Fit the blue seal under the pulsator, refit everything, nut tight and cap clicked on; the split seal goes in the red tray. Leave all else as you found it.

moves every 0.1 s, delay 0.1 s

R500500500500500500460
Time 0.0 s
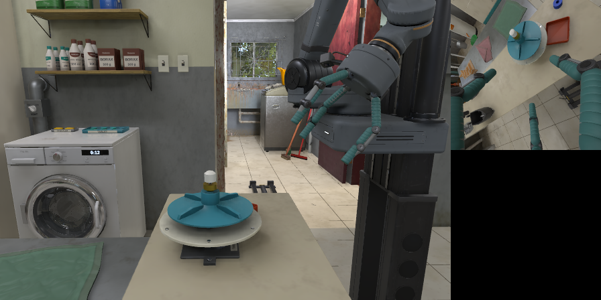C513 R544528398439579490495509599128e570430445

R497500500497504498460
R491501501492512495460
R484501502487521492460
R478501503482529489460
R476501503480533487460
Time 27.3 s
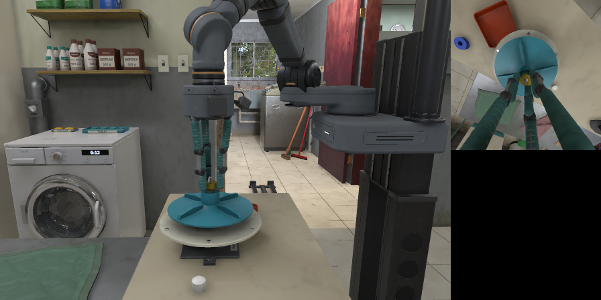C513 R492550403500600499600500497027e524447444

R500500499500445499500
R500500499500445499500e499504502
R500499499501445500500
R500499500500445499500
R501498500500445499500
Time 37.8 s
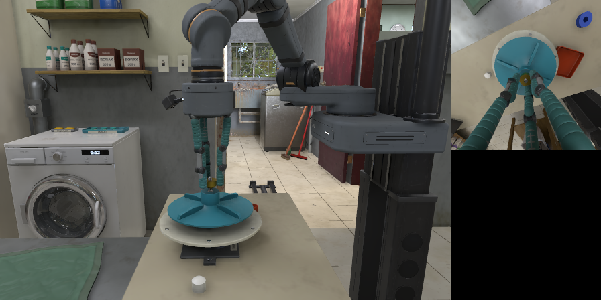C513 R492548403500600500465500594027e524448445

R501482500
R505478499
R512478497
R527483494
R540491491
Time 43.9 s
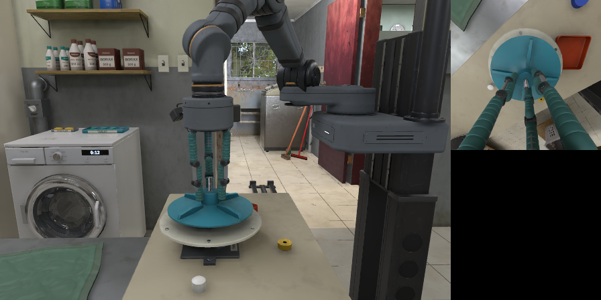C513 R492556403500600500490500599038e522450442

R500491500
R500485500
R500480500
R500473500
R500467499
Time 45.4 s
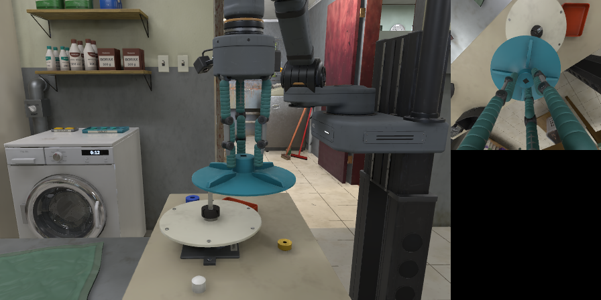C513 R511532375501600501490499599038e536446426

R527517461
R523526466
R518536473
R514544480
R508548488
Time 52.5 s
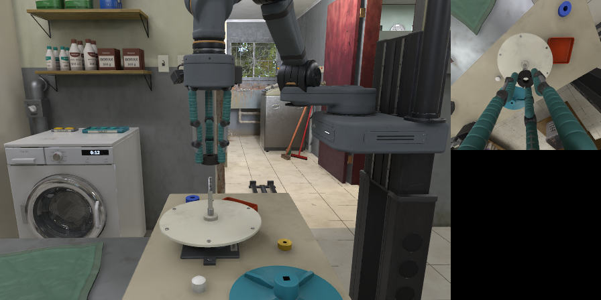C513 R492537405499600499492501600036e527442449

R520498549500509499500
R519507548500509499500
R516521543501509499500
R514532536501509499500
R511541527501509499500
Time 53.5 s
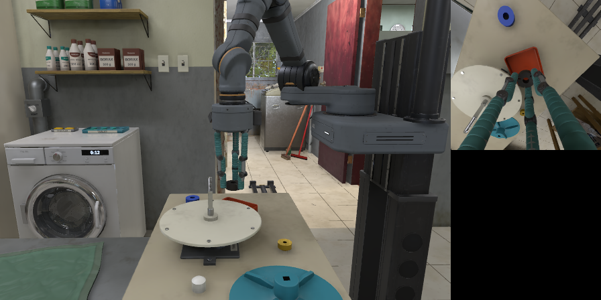C513 R505564437501600500524499597036e528443463

R500507500
R500503500500501500500
hold
hold
hold
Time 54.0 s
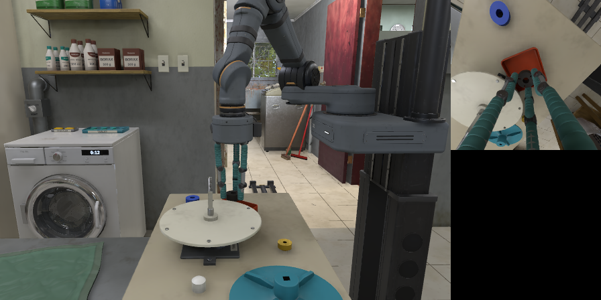C513 R505569438501600500528500596036e526446462

R499503500
R499509501
R498516502
R498520502
R498517502
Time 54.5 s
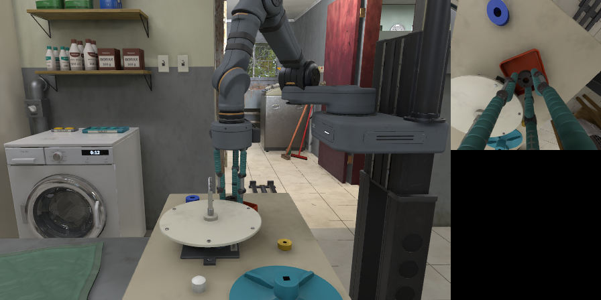C513 R504575438501600500528500596036e524449460

R499512501
R500508501
R500506500
R500504500
hold
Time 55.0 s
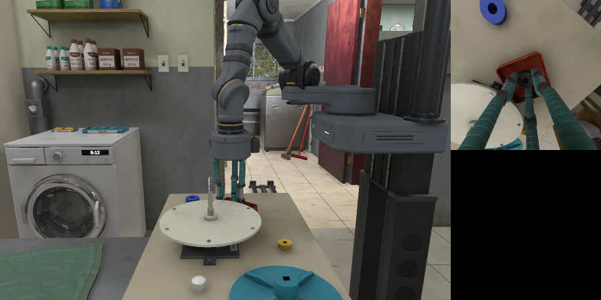C513 R504580439500600500528500596036e522453458

hold
R500500500500500500511
hold
hold
R500498500
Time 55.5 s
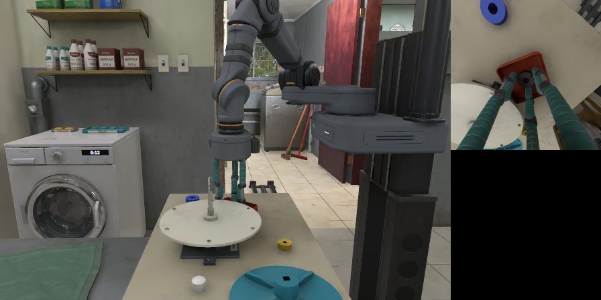C513 R504580438500600500528500596047e522453458

R500493500
R500487500
R499475501
R495464503
R487463509
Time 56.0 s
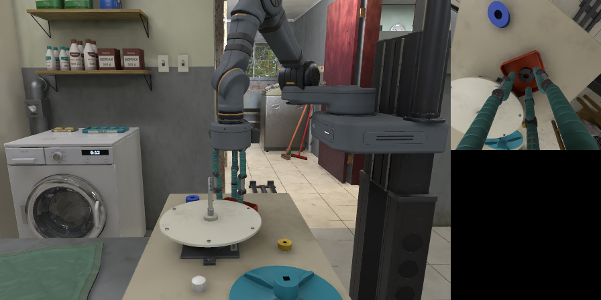C513 R504572439500600500528500596047e524449461

R478469516500500500509
R468482523
R461493528
R458503530
R461511528
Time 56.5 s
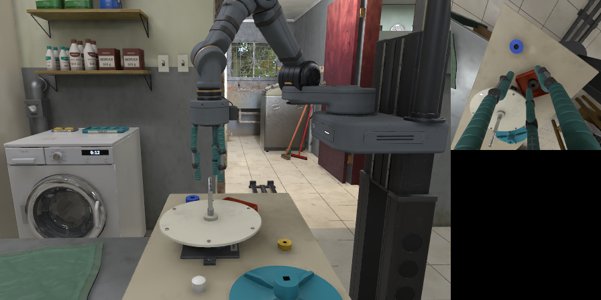C513 R488560450500600500528500596056e522443473

R470521521
R481528514
R491524506
R497516502
R500508500
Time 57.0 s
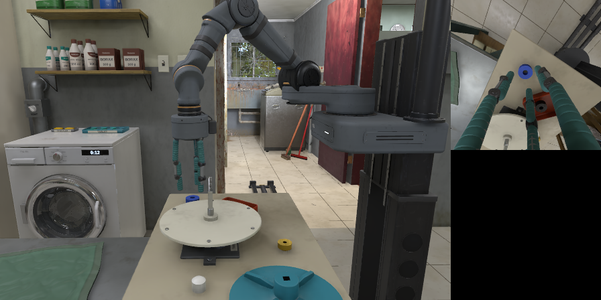C513 R476572459501600500528500596056e510452476

hold
hold
hold
R500505500
R499510501
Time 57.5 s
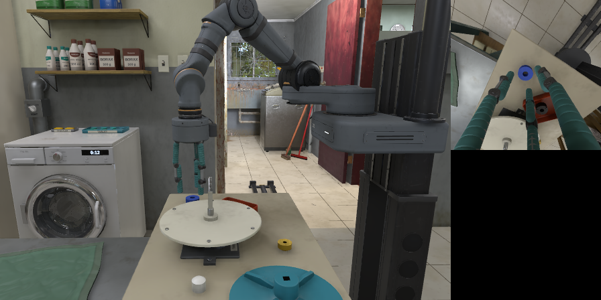C513 R476573459500600500528500596056e510453476

R498513501
R499514501
R499513500
R500510500
R500505500
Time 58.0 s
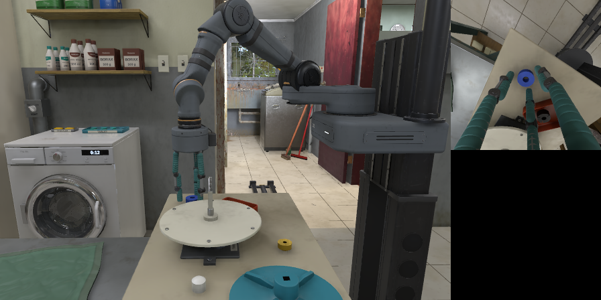C513 R476581459500600500528500596056e506458474

hold
hold
R500500500500500500476
R500500500
hold
hold
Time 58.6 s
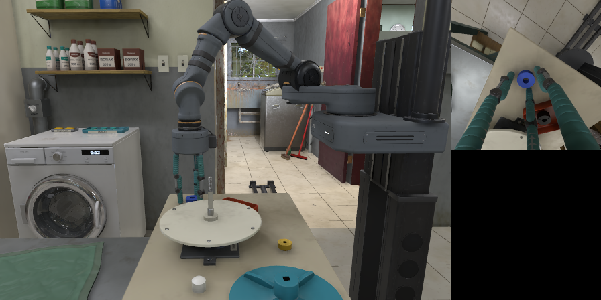C513 R476581459500600500528500596046e506459474

hold
hold
hold
hold
R500500500500499500507
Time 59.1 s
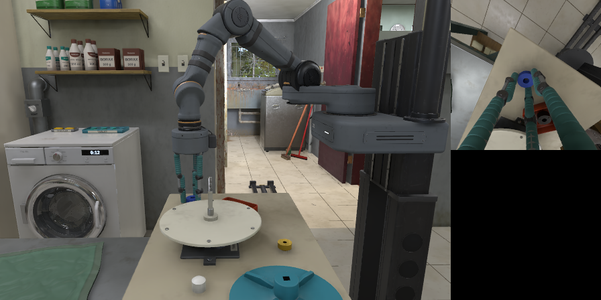C513 R476581459500600500528500596036e506459474

hold
hold
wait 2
R500494500
R500486500
R500474500
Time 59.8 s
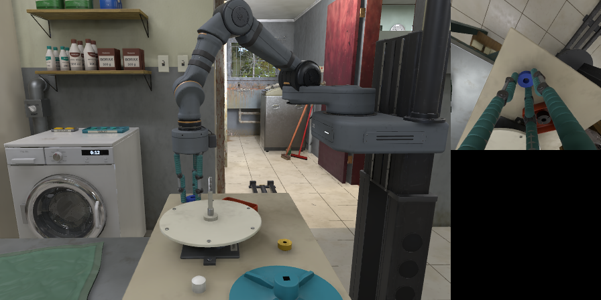C513 R476580459500600500527500596035e507458475

R501464499
R501456496
R502453492
R504453484
R507457476
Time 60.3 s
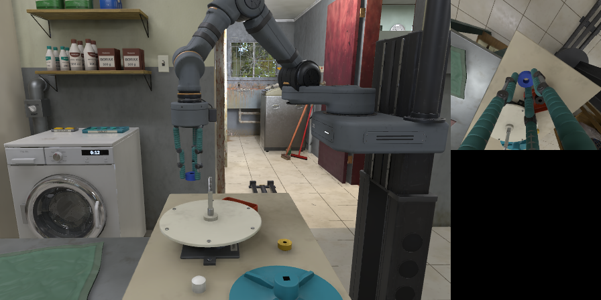C513 R477557457499600500527501596035e518443477

R509463468
R511470461
R512478456
R513485453
R514490451
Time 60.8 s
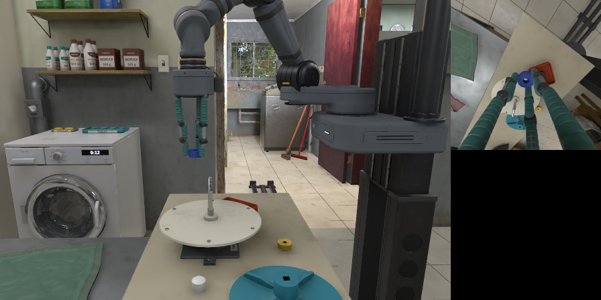C513 R482540437500600500527500596035e524439467

R514493451
R514497452
R513500454
R511505460
R508508468e500511480
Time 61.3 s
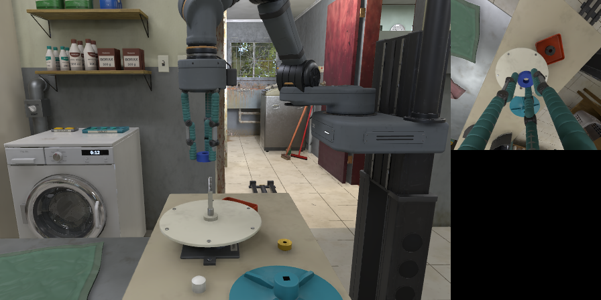C513 R489538413500600500527500596035e526441453

R505510481
R503511492
R501507497499501500500
hold
R500500500
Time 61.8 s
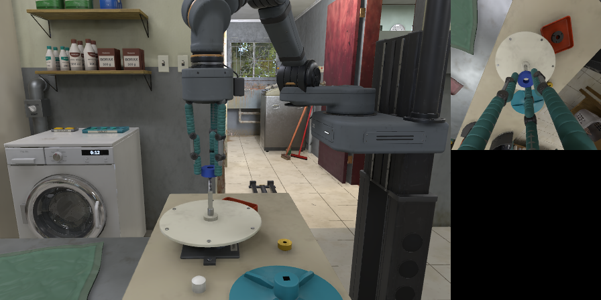C513 R492542403500600500528500596035e525445446

hold
R500501501
R500505501
R499509500
R499515500
R500519500
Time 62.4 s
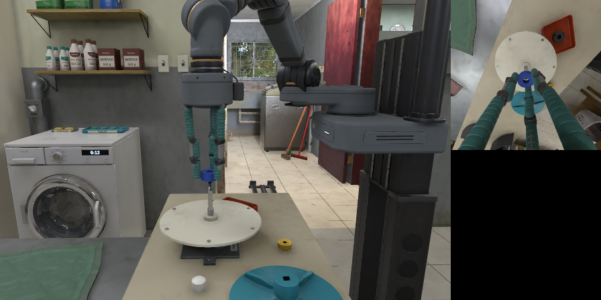C513 R492545403500600500528500596035e525446446

R501518500
R500513500500500501507
R500509500
R500508501
R500508501500499499500
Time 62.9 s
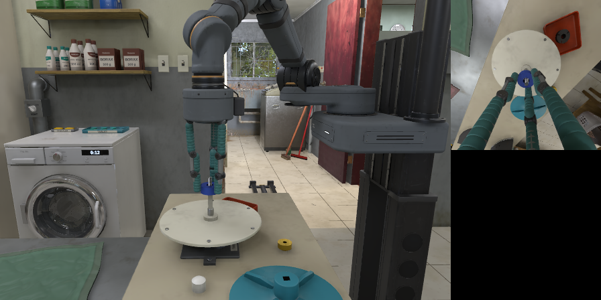C513 R492552403499600500528501596036e523449444

hold
hold
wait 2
R500510500501500500490
R500512500
R500514500
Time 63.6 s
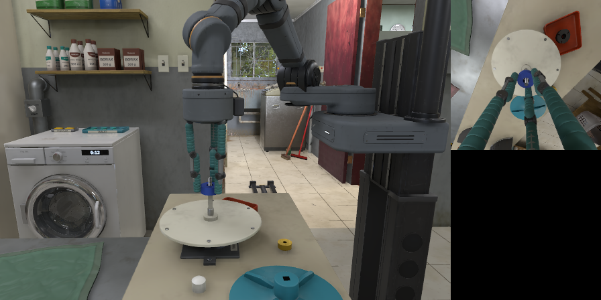C513 R492552403499600499528501596037e523449444

R500517500
R500523500
R500529500
R500534500
R500535500
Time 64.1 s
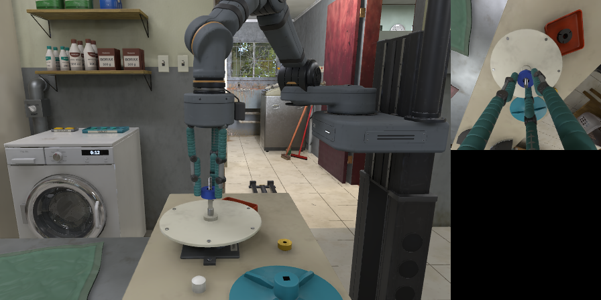C513 R492556403499600499528501596036e522451442

R500533500
R500530500
R500527500
R500525500
R500521500
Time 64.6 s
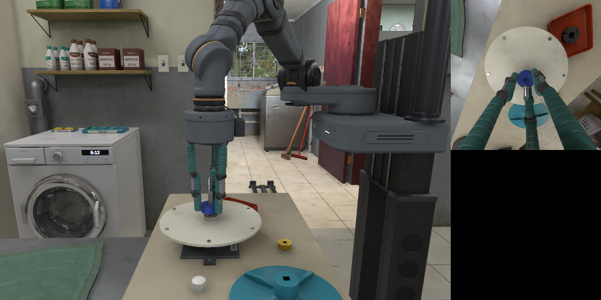C513 R492563403499600499527501596036e521454441

R500518500
hold
hold
R500518500
R500520500
R500520500
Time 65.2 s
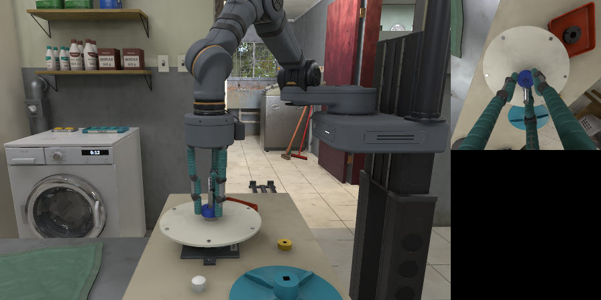C513 R492565403499600499528501596036e520455440

R500520500
hold
hold
R500511500
R500502500501500499520
R500500500
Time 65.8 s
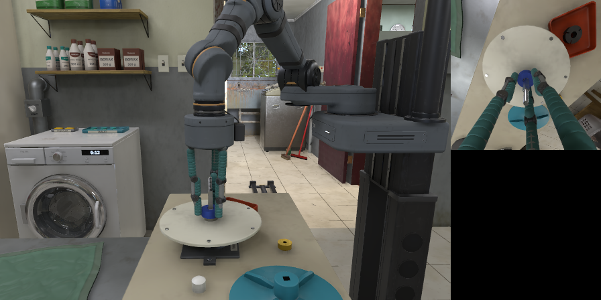C513 R492565403499600499528501596036e520455440

hold
hold
R500500500
hold
R500499500
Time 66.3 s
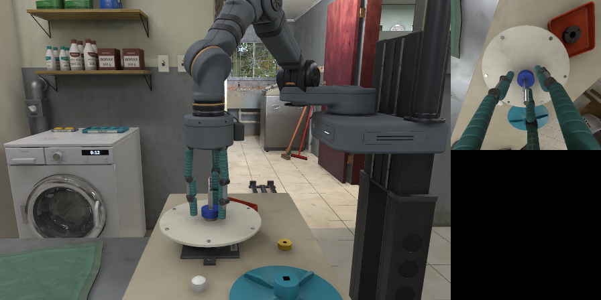C513 R492565403500600500528500596056e521455440

R500494500500499500500
R500488500
R500477500500497500500
R500467500500496500500
R500461500500496500500
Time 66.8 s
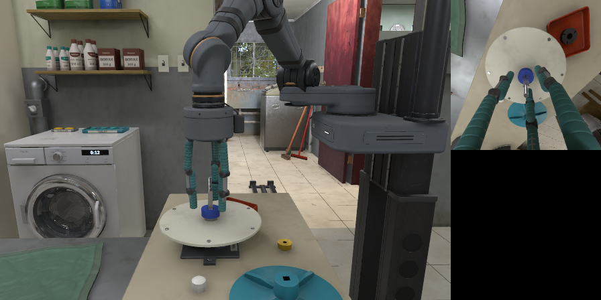C513 R492559403500600500525500597056e522452442

R501461498501495500500
R506467491501495499500
R513476481501496499500
R520486470500495500500
R526495462500494500500
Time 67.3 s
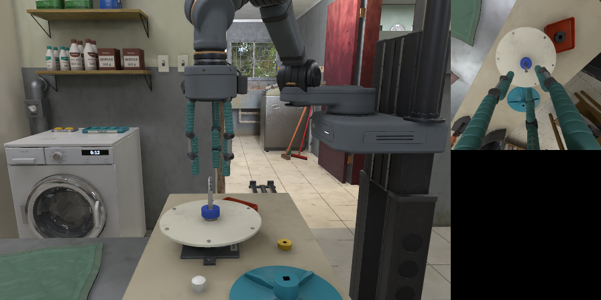C513 R496539397500600500516500599056e528444441

R529502459501494500500
R529504457500494500500
R529507458500494500500
R528510460500495500500
R527516462499495500500
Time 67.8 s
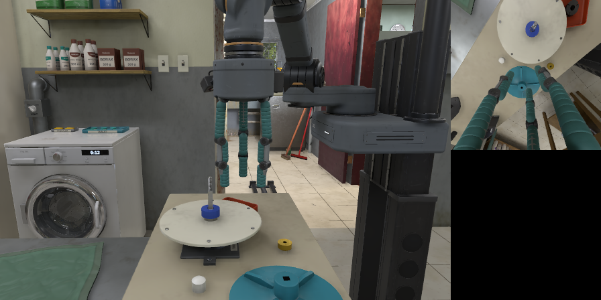C513 R510540377500600501506499600056e534448427

R525522464499494500500
R522530468499494500500
R518537473499494500500
R511539482499495500500e503526483
R506538490499495500500
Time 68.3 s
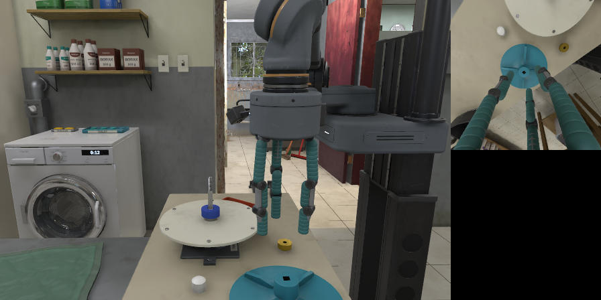C513 R523556357500600501494499600056e540462409

R502528497
R500516500499498500500
R500508501
R500503500
hold
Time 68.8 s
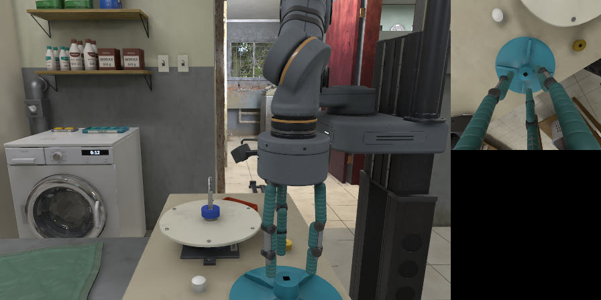C513 R524567356500600500489500599056e539467406

R499500500
hold
hold
R500505500
R500510500
R500515500
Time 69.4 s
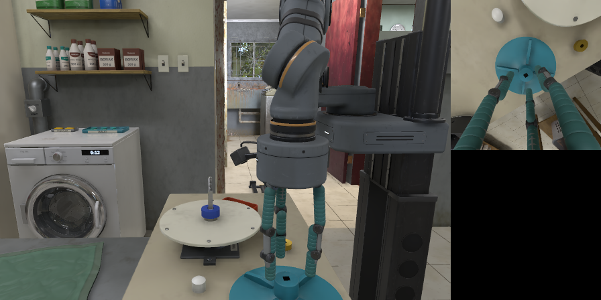C513 R524569356500600500490500599056e539468406

R500517499
R500514500
R500510500
R500505500
R500502500
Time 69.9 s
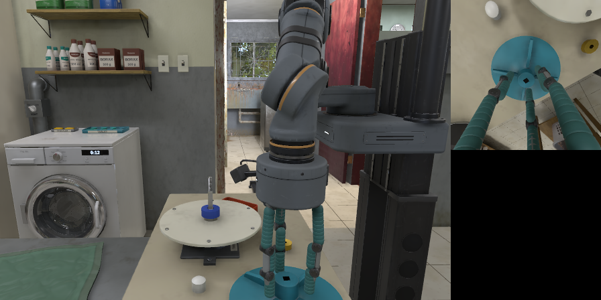C513 R524576356500600500489500599056e539472405

hold
R500500500500500500460
R500500500500500500460
R500500500500500500460
R500500500500500500460
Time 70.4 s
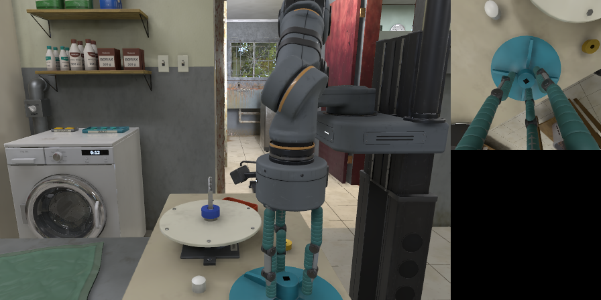C513 R524576356500600500490500599046e539472405

R500500500500500500460
R500500500500500500490
R500500500500500500490
R500500500500500500490
hold
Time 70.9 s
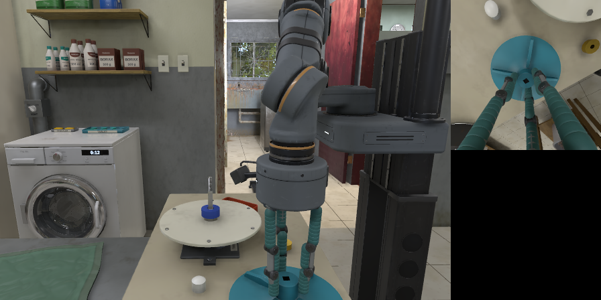C513 R524576356500600500489500599039e539472405

hold
R500494500
R500486500
R500473500
R500461500
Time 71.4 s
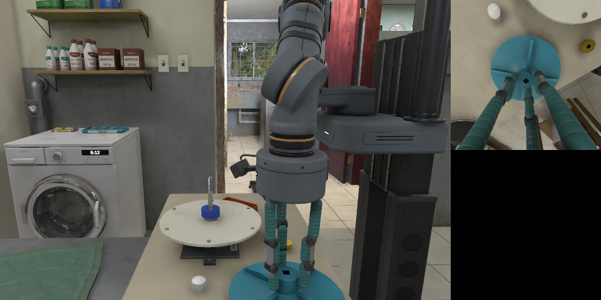C513 R524572356500600500490500599038e539470405

R499452501
R498448503
R494449509
R489451515
R483459524
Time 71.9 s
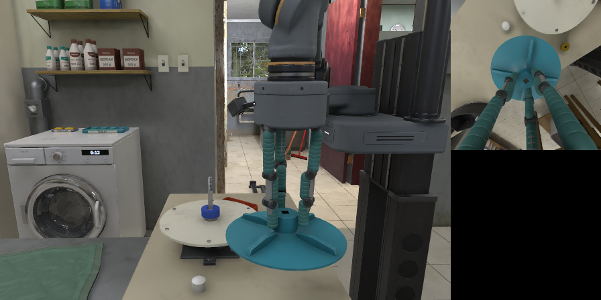C513 R522545358500600500489500599038e540457412

R478468532
R473478539
R471488542
R470495543
R471498543
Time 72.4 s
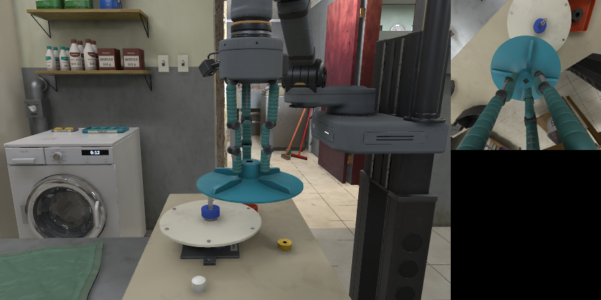C513 R508532380500600500489500599038e534444431

R471500543
R472501542
R475504536
R480507529
R488510518
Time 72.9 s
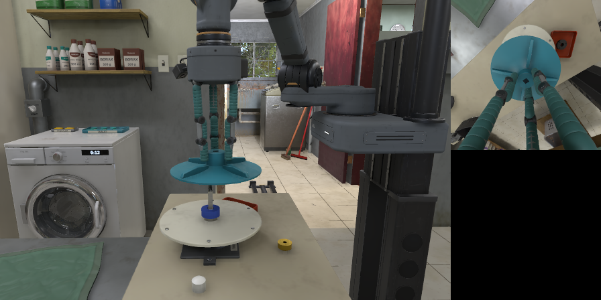C513 R493534401500600500489500599038e528442445

R494511509
R499507502
R500502500
hold
hold
R500503500
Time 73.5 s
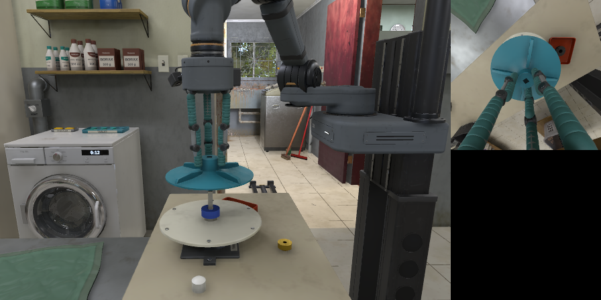C513 R492537403500600500489500599038e527442446

R500507500
R500510500
R500513500
R500515500499499500500e496508500
R501515501
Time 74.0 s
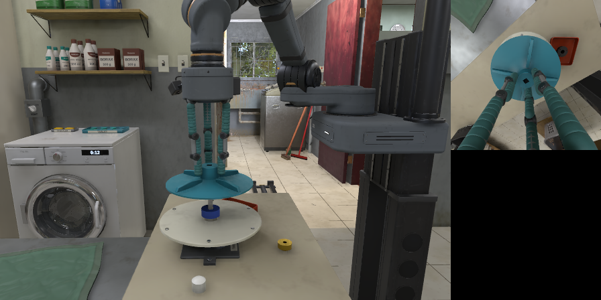C513 R492544403500600500489500599038e525445445

R500512501
R500511500
R500513500
R500516500
R501516500
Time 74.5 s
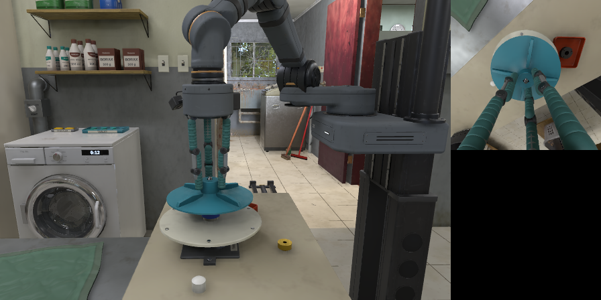C513 R492551403500600499489501599038e524447444

R501514500
R500511500
R500508500
hold
R500505500
